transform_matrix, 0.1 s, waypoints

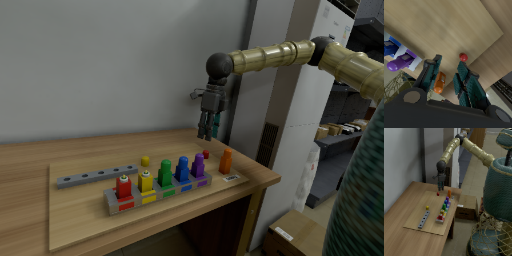R 603 -50 134, 0 0 -100, 32 -95 0, 38. Camera 162 448 355, 69 -65 -30, -65 -75 13
matrix: 0.948 0.317 0.002 0.603 0.317 -0.948 0.004 -0.050 0.003 -0.003 -1.000 0.134; gripper: 0.038

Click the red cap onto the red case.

matrix: 0.946 0.324 0.001 0.629 0.324 -0.946 -0.005 -0.086 0.000 0.005 -1.000 0.105
